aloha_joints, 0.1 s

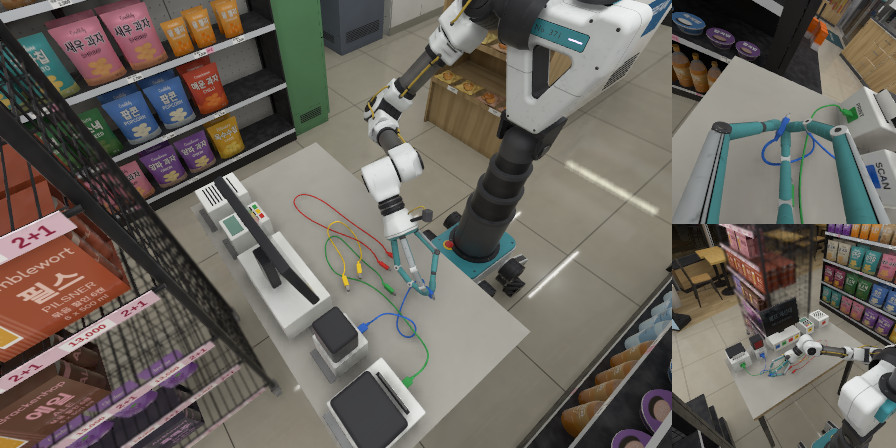R joints 32 26 -53 116 59 -58 69, 496 153 66, 12 80 -58, 99 -15 -1, 4, tips 0 -11 197, 4 6 197, -5 6 197. Torso joints 339. Base. Camera 831 341 801, -30 -52 -80, -82 56 -6
[0.553, 0.461, -0.930, 2.025, 1.031, -1.007, 1.208, 0.02, 0.000, -0.011, 0.197, 0.004, 0.006, 0.197, -0.005, 0.006, 0.197, 0.339, 0.000, 0.000, 0.000]

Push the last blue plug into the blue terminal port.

[0.414, 0.466, -0.826, 2.061, 0.937, -0.931, 1.452, 0.05, 0.000, 0.005, 0.191, -0.012, -0.006, 0.189, 0.011, -0.006, 0.188, 0.339, 0.000, 0.000, 0.000]
